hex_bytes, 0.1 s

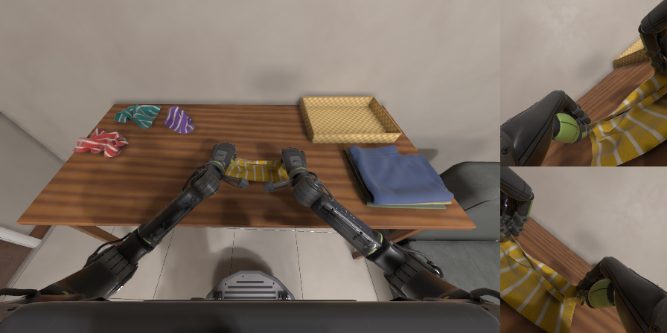R 126 531 437, -3 84 54, -6 -54 84, 0, tips 14 42 124, 21 48 125, 3 50 126, -13 46 122, -28 49 109. L -65 530 459, 13 83 54, -19 55 -81, 0, tips 15 -37 125, 20 -51 126, 3 -49 126, -13 -47 122, -28 -49 109. Base. Head 0 52. Camera 1352, 0 79 62, 100 0 0

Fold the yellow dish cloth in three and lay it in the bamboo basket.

7FB86D79584D815791FFF8008008008008008008008008008008008008008008008017B47767B97EB831FFF800800800800800800800800800800800800800800800800800800800800
